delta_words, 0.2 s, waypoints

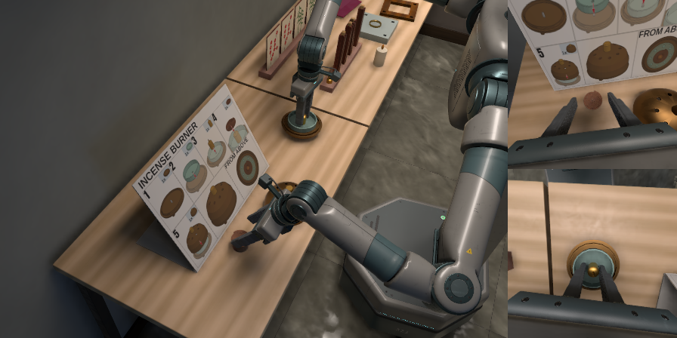R 186 1017 1154, 0 100 0, -54 0 -84, 32. L 3 991 684, -50 83 26, 47 0 88, 75. Camera 1867, 2 74 67, 100 -3 0

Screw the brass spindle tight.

R near 1 ccw 36
